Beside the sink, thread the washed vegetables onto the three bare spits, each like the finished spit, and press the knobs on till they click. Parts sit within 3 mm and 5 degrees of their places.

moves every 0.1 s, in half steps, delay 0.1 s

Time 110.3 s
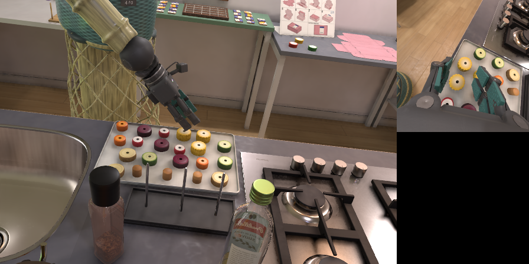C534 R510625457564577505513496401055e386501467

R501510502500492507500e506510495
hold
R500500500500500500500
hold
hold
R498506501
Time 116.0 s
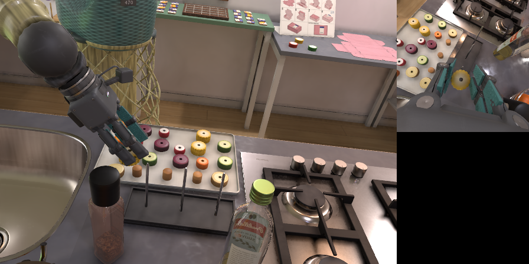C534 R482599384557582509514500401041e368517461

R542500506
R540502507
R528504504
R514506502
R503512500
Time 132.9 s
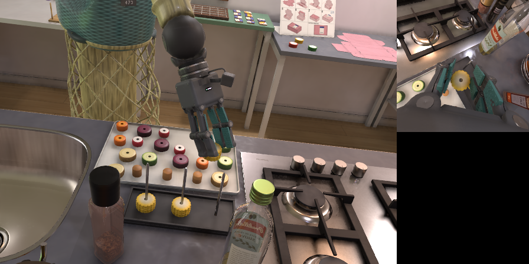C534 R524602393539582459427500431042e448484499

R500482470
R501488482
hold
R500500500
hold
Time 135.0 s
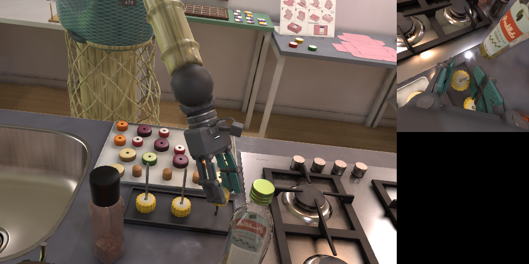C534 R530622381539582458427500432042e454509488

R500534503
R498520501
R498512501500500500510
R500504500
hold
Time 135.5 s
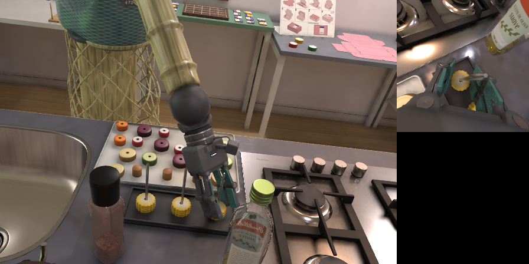C534 R530634381539582458427500432042e455515486

hold
hold
hold
hold
hold
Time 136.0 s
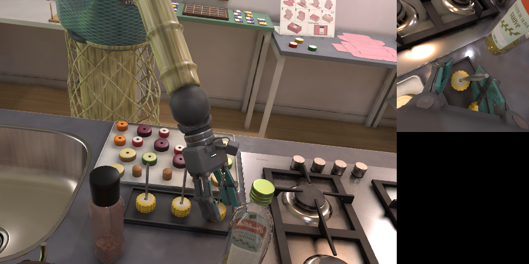C534 R530634381539582458427500432052e455515485

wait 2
R496482505
R493460510e489464506
R489430518e485438516
R483412528e482418529
R483402540e482406539
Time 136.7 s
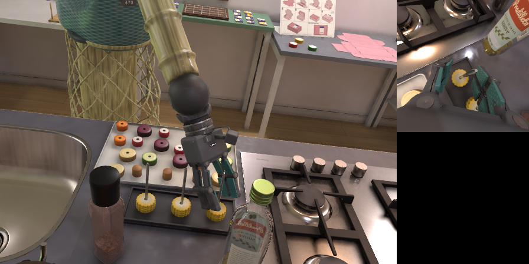C534 R529626383539582458427500432052e453507487

R481412554
R484444572
R487480585
R478510594
R464524595
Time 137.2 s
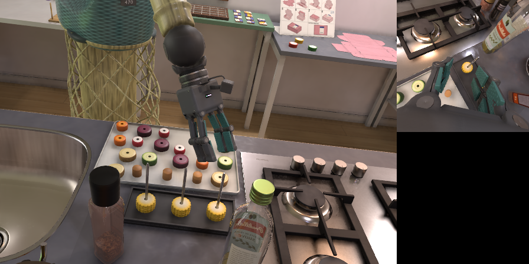C534 R524608400540581458427500432052e448484499

R441530585
R421530568
R406530548
R401534535
R407538523
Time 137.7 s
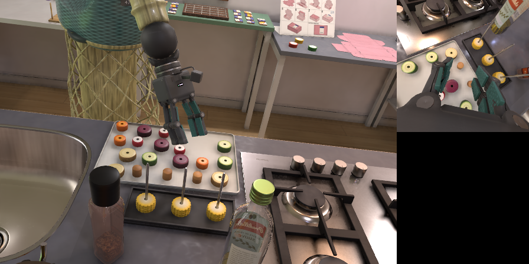C534 R506615420539581457427499432052e433474498

R416542516e425512457
R442546509e449522463
R465544507e470526467
R484534502e486522475
R494522502e496516485
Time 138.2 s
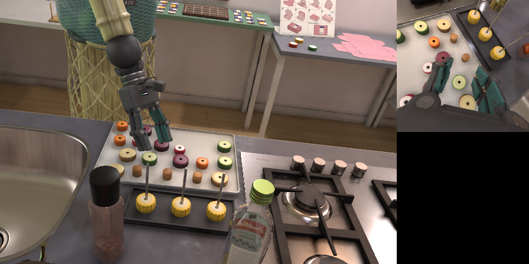C534 R488627424539582458427500432052e415478486

R498510501e501508494
Re502502499
R501500502
hold
hold
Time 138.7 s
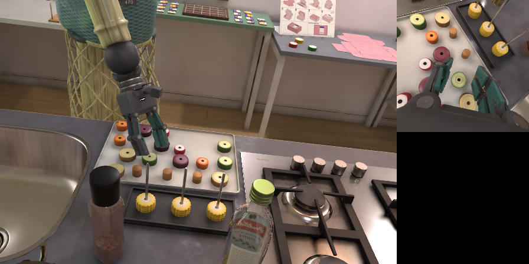C534 R487630424539582458427500432052e415480484

hold
R501508502
R503518500
R503526500
R502530499
R500524500
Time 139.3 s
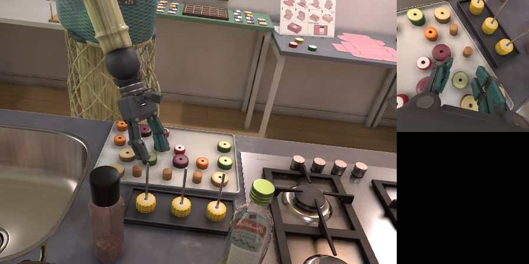C534 R487633424539582458427500432052e415483482

R500516500
R500506500
hold
hold
R500500503502500499486
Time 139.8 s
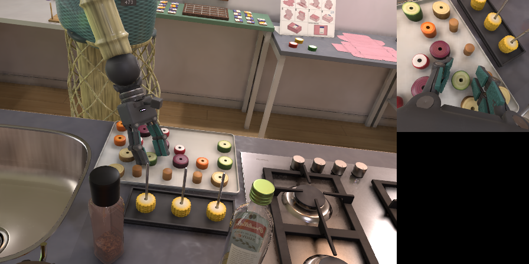C534 R487637424539582458427500432052e415486480

hold
R500500500
hold
hold
hold
R499486496
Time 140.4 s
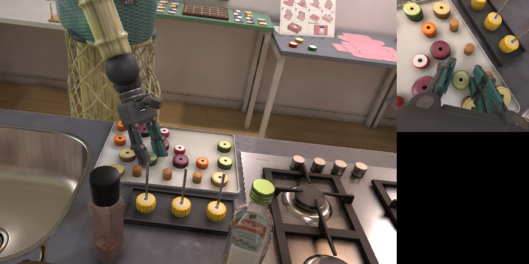C534 R487637424540582459427501432040e414486480

R499472486
R498452464
R495440444
R494434432
R493432428
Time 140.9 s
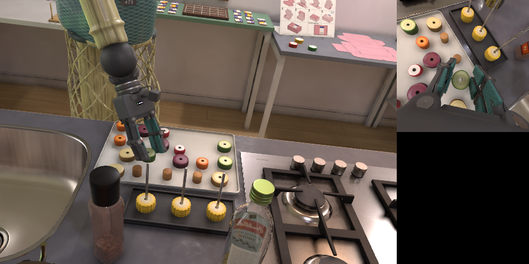C534 R486626415540582459427501432040e413481483

R494428429
R497428432498500501500
R497434440
R496444448
R496456458e498494507
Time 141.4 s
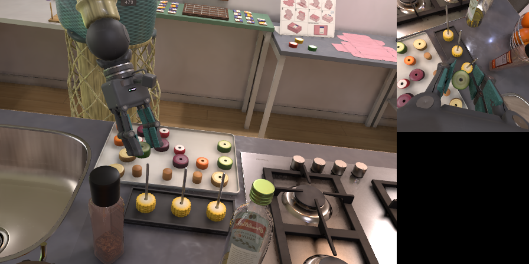C534 R485608397539582459427500431040e413475488

R497466467e497498502
R499476478
R499484488
hold
R502498499
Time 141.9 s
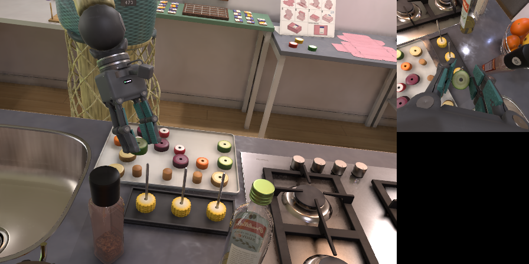C534 R484600390539582458427500432040e413474489

hold
R500500500
R502500499
R512500489
R523502478
R528506474
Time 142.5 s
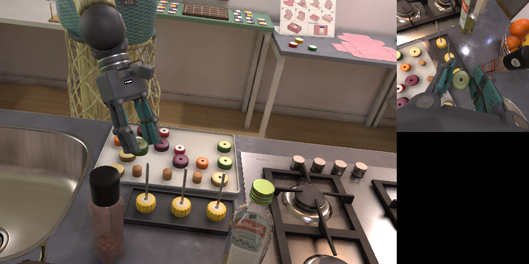C534 R485600389540582458427500432040e414475488

R523508478
R513510488
R504510495
R500514500
R501522502
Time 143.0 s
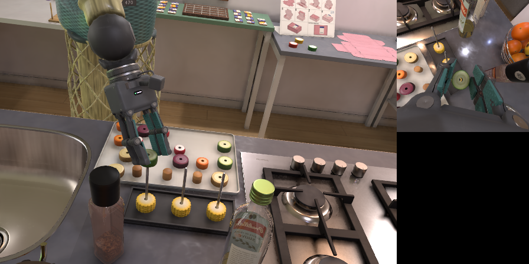C534 R490603384539582458427500432040e419480486

R501536502
R500552500
R500574500
R498590501
R498580501
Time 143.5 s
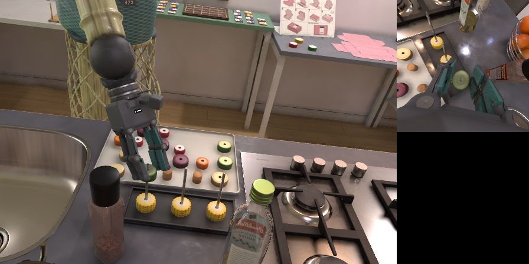C534 R490615384539582458427500432040e419487481

R501556502
R501530502
R500516503500500500511
hold
hold
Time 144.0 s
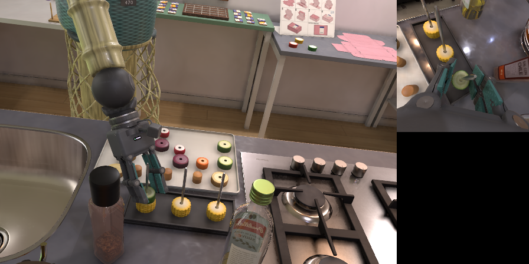C534 R490630384539582458427500432042e419496475

hold
hold
hold
R496484505
R491466512
R486438521500494500500
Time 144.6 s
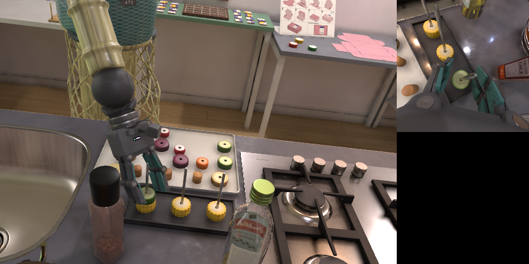C534 R490629384539582458427500432051e419495476

R484420532500490500500
R489414536500488500500e461434532
R500426540501488502500e471444532
R520454540501490502500
R540484543500490500500
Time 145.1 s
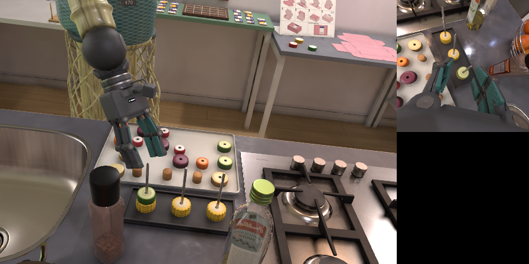C534 R487609392543582461433500426051e410480483

R561516541500486500500
R575538543503484500500
R583546547502484499500
R585540553500484500500
R585530559500484500500
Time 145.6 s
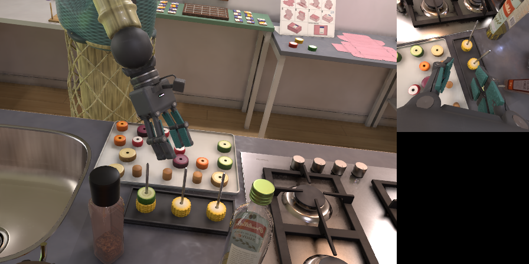C534 R501612403546582467442500419051e417482484

R586524560499484498500
R586520558499486498500
R585518556500488500500
R578518554
R568520547
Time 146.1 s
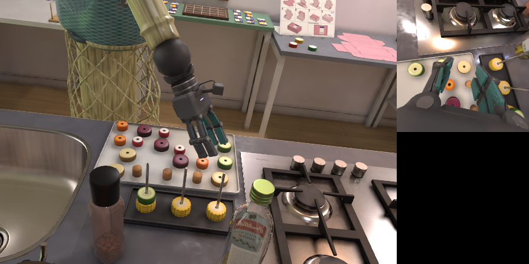C534 R527621420551582474454500411051e432488486

R547528532
R527536519
R510530507
R503518500
R501508502
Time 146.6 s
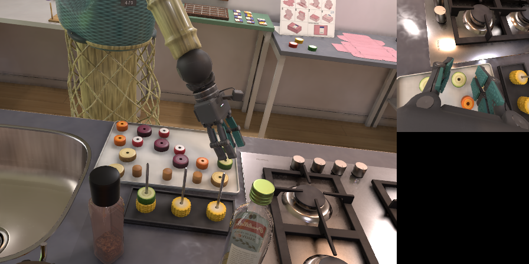C534 R538629427551582474455500411051e442493489

hold
hold
hold
R500508500
R500518500
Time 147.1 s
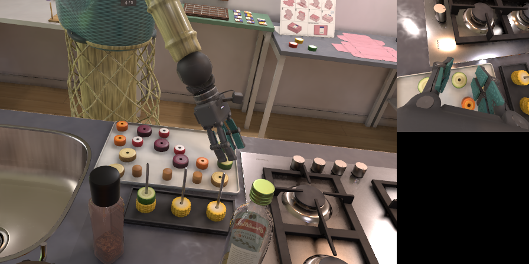C534 R539630428551582474455500411051e443494488

R500528500
R500530500
R500524500
R500516500
hold
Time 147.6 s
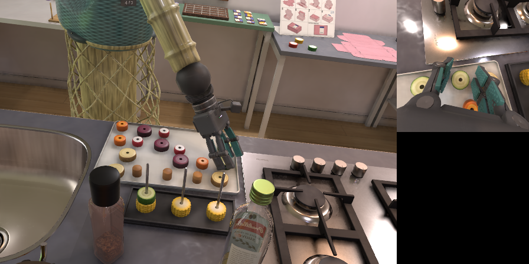C534 R539637427551582474455500411051e443499485

hold
R500500503500500500488
hold
R500500500
hold
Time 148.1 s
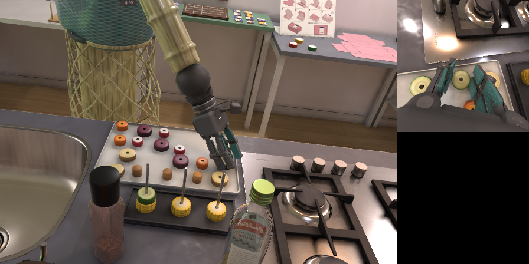C534 R539637428551582474455500411040e443500485

hold
hold
R494488495
R486474485
R469458466500508500500
R453450451500518500500
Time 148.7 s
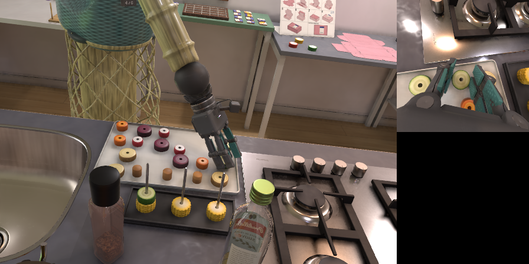C534 R537635426551582474455500411040e442498485

R444446439500524500500
R443446435500526500500e490462520
R445442434500528500500
R445440434500528500500
R447440437498522501500
